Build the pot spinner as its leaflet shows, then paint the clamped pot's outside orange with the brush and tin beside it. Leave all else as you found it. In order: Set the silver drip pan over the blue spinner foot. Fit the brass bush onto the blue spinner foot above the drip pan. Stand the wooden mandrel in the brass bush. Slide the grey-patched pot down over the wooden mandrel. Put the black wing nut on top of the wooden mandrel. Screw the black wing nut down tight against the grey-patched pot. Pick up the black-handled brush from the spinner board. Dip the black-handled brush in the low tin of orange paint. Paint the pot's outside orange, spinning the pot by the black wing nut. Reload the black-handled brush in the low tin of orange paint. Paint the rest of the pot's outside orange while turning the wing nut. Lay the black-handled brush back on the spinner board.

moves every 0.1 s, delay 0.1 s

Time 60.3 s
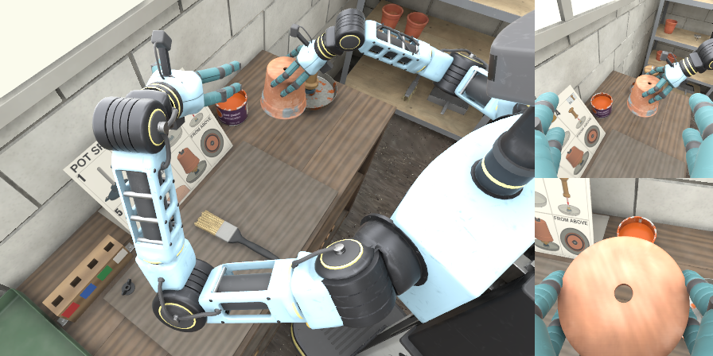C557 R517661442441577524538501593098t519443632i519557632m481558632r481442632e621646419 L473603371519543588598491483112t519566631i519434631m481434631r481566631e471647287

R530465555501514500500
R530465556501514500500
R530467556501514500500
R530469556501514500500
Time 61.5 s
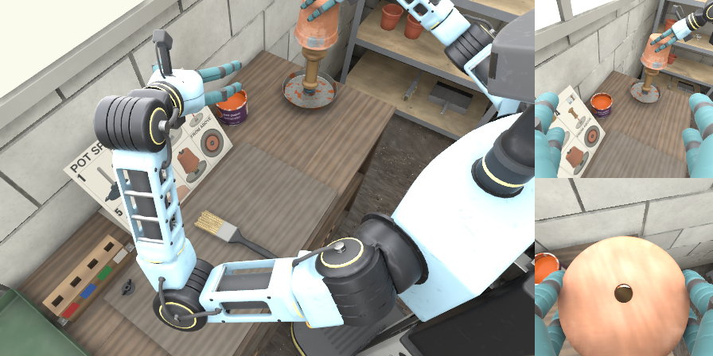C557 R541643491455577545571501571098t519443632i519557632m481558632r481442632e623631424 L473603371519543588598491483112t519566631i519434631m481434631r481566631e471647287

hold
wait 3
R501497497
hold
hold
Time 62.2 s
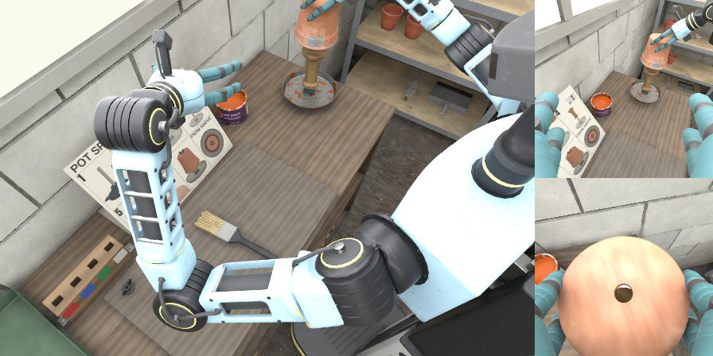C557 R541643491455577545571500570098t519443632i519557632m481558632r481442632e623631424 L473603371519543588598491483112t519566631i519434631m481434631r481566631e471647287

R501497497
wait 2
R502507497
R502518496
R502533496500501500500
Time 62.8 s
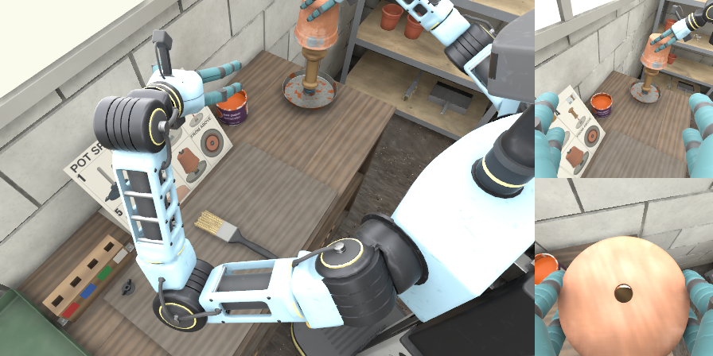C557 R541643490455577545571500570098t519443632i519557632m481558632r481442632e623631424 L473603371519543588598491483112t519566631i519434631m481434631r481566631e471647287

R502541496
R502548497
R502549497
R502550498
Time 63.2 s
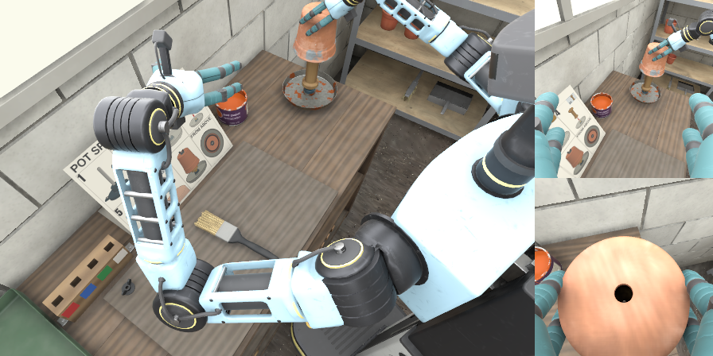C557 R541656490455577546572500570098t519443632i519557632m481558632r481442632e625638422 L473603371519543588598491483112t519566631i519434631m481434631r481566631e471647287

R502548497e503517495
R502541497500500500500e501514496
R502531498e500509497
R502517498
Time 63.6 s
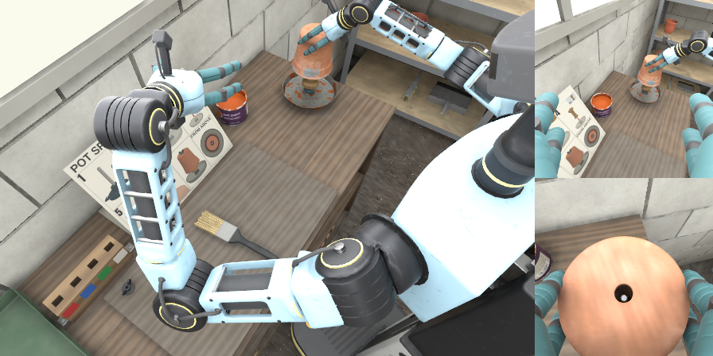C557 R541673490455577546572500570098t519443632i519557632m481558632r481442632e627644420 L473603371519543588598491483112t519566631i519434631m481434631r481566631e471647287

hold
hold
hold
R501497498
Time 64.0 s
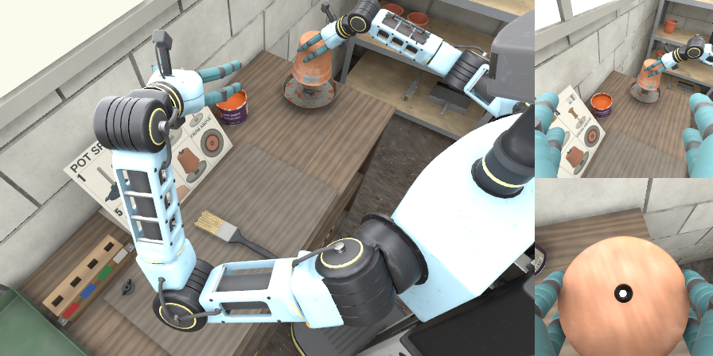C557 R541678490455577546572500570098t519443632i519557632m481558632r481442632e628646420 L473603371519543588598491483112t519566631i519434631m481434631r481566631e471647287

hold
R500499498
R500503498
R500507498
R501509498
R501509498
